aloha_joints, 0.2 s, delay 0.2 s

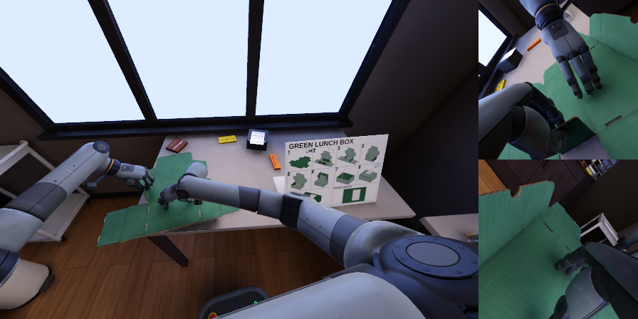R joints 42 11 -58 79 53 -51 -33, 530 152 796, 19 5 -98, 1 100 5, 96, tips 15 -12 122, 28 97 126, 6 102 125, -18 103 121. L joints 46 51 -43 66 103 -73 -76, 614 281 845, 1 1 -100, -8 100 1, 0, tips 18 -42 121, 24 -56 123, 6 -59 123, -13 -57 121. Torso joints 672. Base. Head -14 46. Camera 122 -23 1429, 68 -17 -72, -25 -97 0
[0.806, 0.891, -0.758, 1.148, 1.792, -1.283, -1.322, 0.00, 0.018, -0.042, 0.121, 0.024, -0.056, 0.123, 0.006, -0.059, 0.123, -0.013, -0.057, 0.121, 0.738, 0.195, -1.014, 1.378, 0.919, -0.890, -0.583, 1.00, 0.015, -0.012, 0.122, 0.028, 0.097, 0.126, 0.006, 0.102, 0.125, -0.018, 0.103, 0.121, 0.672, 0.000, 0.000, 0.000, -0.251, 0.801]

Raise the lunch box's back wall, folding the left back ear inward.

[0.725, 1.010, -0.754, 1.355, 1.819, -1.195, -1.253, 0.00, 0.019, -0.051, 0.118, 0.023, -0.048, 0.120, 0.006, -0.056, 0.122, -0.014, -0.055, 0.120, 0.740, 0.175, -1.033, 1.319, 0.924, -0.878, -0.605, 0.84, 0.017, -0.008, 0.124, 0.028, 0.102, 0.125, 0.006, 0.102, 0.125, -0.018, 0.103, 0.121, 0.671, 0.000, 0.000, 0.000, -0.251, 0.801]
